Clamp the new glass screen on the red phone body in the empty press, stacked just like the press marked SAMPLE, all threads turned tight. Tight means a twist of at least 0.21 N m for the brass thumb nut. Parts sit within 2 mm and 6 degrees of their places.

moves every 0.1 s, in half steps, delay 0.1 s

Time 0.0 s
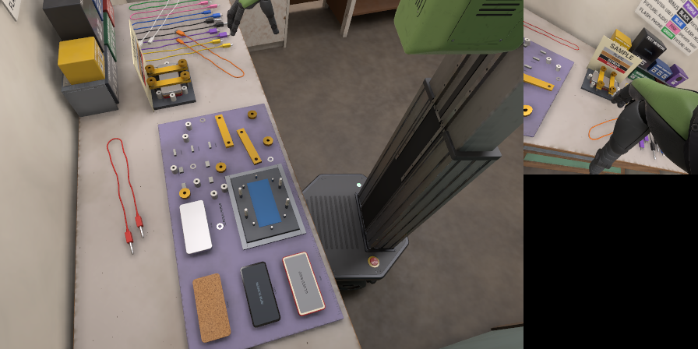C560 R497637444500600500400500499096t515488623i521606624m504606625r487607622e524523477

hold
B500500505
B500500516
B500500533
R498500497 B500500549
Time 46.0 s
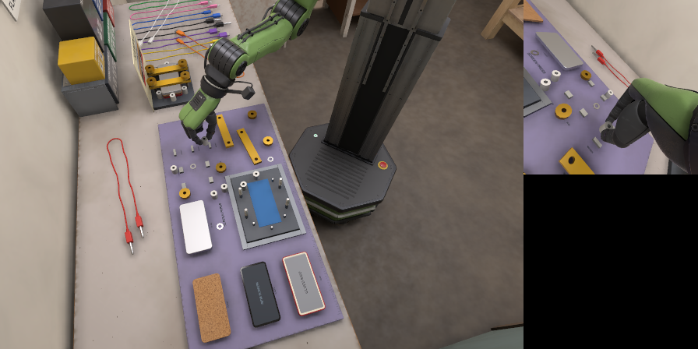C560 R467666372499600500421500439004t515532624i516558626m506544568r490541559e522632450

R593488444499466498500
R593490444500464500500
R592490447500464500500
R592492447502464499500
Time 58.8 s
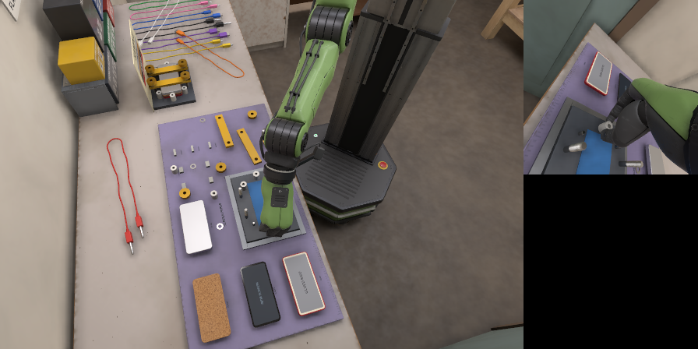C560 R509671315479598499504500400004t515532625i516559626m506544566r490542559e540612407

Rt500498500i500502500
Rt500497500i500503500
Rt500496500i499504500
Ri499505500m500500502r500499503
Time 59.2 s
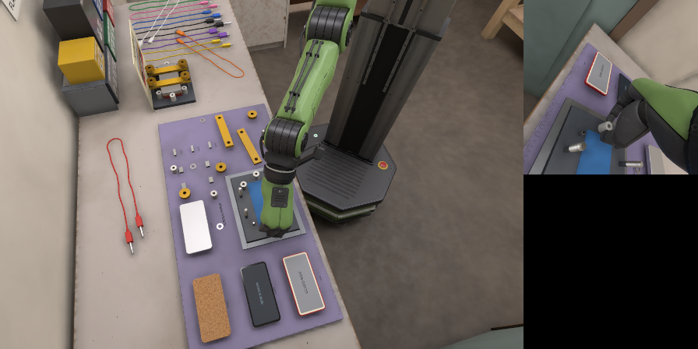C560 R509671315479598499504500400008t515529625i516562626m506544566r490542559e540612407

Rt500499500m500501504r500499505
Rr500499506
Rm500501503
Rm500500502
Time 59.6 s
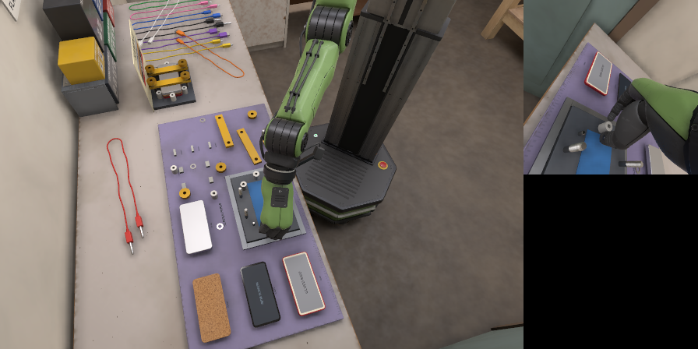C560 R509671315479598499504500400013t515527625i515566626m506545570r490540564e540612407

Rm500500502r500500501
Rm500500502r500500501
hold
Rm500500502
hold
R500492500m500499501
R498484501m500499501
R490472507499504498500
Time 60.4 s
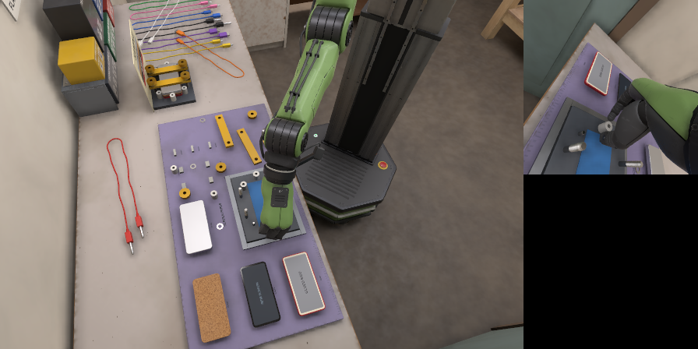C560 R509671315479598499504500400012t515528625i515566626m507544574r490540566e540612407

R479464515499510496500t500498500i500501500
R459456525500518493500
R444452536500526490500
R436460541500532490500
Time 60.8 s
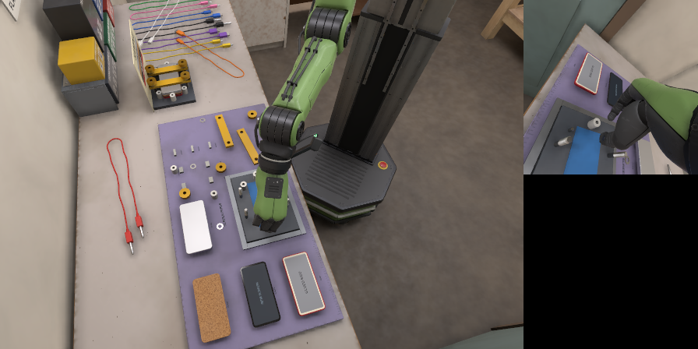C560 R505664318482598500497500400014t515526625i515567626m507543574r490540566e539614409

R434472542499534491500
R436486541499534491500
R436498541499534491500
R438510540499534491500
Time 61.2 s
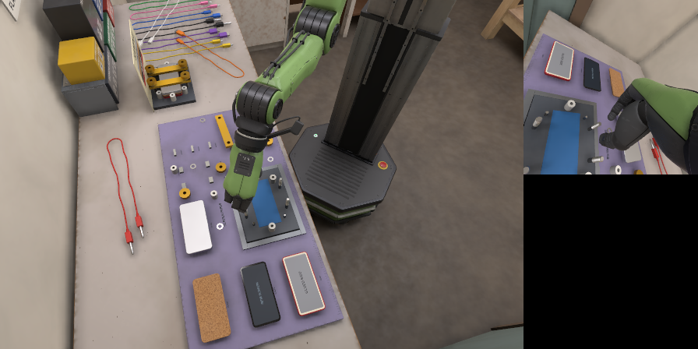C560 R492658326490599503474500403014t515526625i515567626m507543574r490540566e533617414

R438520540497534492500
R441532541495534493500
R442540539495532493500
R452540533497526495500
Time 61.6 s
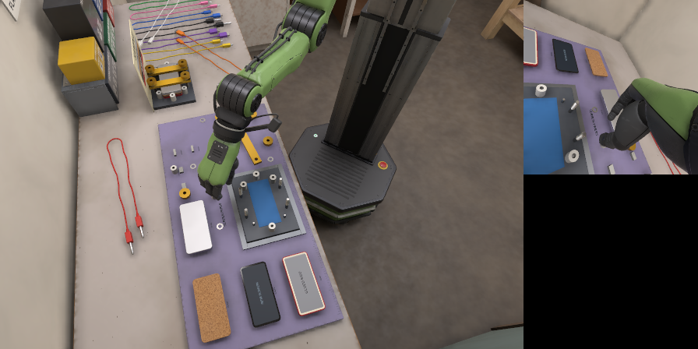C560 R480661335497600502452500413014t515526625i515567626m507543574r490540566e527619419

R464530525498518497500
R480516514499510498500
hold
hold
